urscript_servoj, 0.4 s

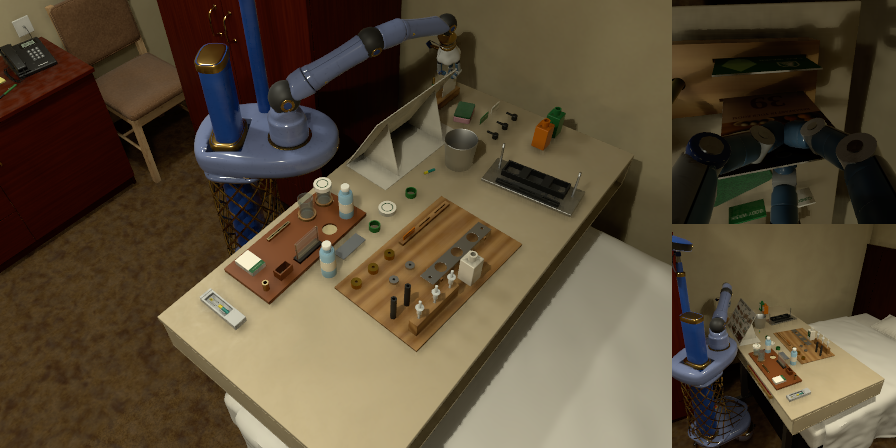R joints -22 61 25 46 -18 62 15, 632 383 986, 14 21 -97, 90 38 22, 0, tips 0 -7 146, 6 3 145, -8 5 146. Torso joints 578. Base. Camera 484 -1623 2332, -11 66 -74, 99 11 -5
servoj([-0.3871, 1.0646, 0.4340, 0.8066, -0.3129, 1.0832, 0.2676])
rq_move(255)
set_thumb([0.000, -0.007, 0.146])
set_index([0.006, 0.003, 0.145])
set_middle([-0.008, 0.005, 0.146])
set_torso([0.578])
set_base([0.000, 0.000, 0.0000])

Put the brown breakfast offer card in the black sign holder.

servoj([-0.3876, 1.0186, 0.4390, 0.7696, -0.2990, 1.1630, 0.2594])
rq_move(253)
set_thumb([0.000, 0.006, 0.139])
set_index([-0.009, -0.005, 0.136])
set_middle([0.008, -0.005, 0.135])
